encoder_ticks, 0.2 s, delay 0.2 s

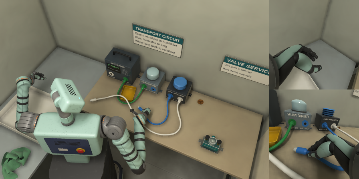R joints -24 24 7 131 22 -65 94, 348 -378 30, 52 28 -81, 56 -83 7, 4, tips 13 29 106, 20 42 105, 7 48 107. L joints 20 32 20 131 80 -122 121, 462 317 250, 44 -61 -66, -70 -70 17, 23, tips 13 -21 104, 20 -57 106, 5 -57 105. Torso joints 303. Base. Camera -617 -410 1569, 60 6 -80, 6 -100 -3
1776,2321,2132,3535,2295,1313,3113,4,13,29,106,20,42,105,7,48,107,2275,2418,2275,3536,2953,664,3428,23,13,-21,104,20,-57,106,5,-57,105,303,0,0,2048

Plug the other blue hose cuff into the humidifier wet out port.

1874,2203,2146,3573,2224,1086,3236,0,13,43,102,19,39,104,5,40,104,2275,2416,2274,3535,2951,665,3426,23,13,-21,104,20,-57,106,5,-57,105,303,0,0,2048
